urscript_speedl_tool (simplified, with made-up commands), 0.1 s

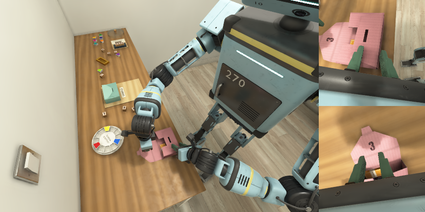R -61 707 303, 2 100 1, -22 -1 98, 28. L 92 720 309, -43 67 60, 90 30 31, 36. Base. Camera 1573, 0 79 62, 100 0 0

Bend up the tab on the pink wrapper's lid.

right: speedl(in_tool([0.164, -0.003, 0.078, 0.03, -0.10, 0.22]), a=5)
right: rq_move(254)
left: speedl(in_tool([0.000, 0.000, 0.000, 0.00, 0.00, 0.00]), a=5)
left: rq_move(172)
set_base([0.000, 0.000, 0.00])
